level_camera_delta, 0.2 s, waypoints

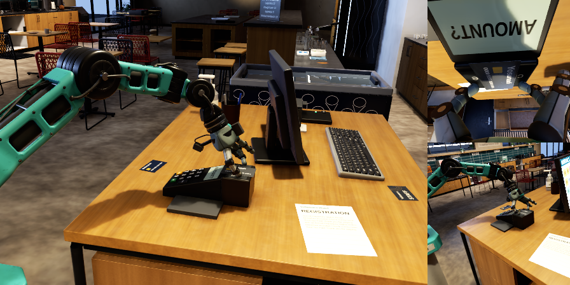R 85 430 941, 52 84 -14, 25 1 97, 60, tips 0 -38 113, 19 86 109, 0 36 115, -19 86 109. Camera 517, 1 36 93, 100 -2 0

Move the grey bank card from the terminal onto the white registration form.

R500514500500500501484t500510495i500499501m500490495r500499501
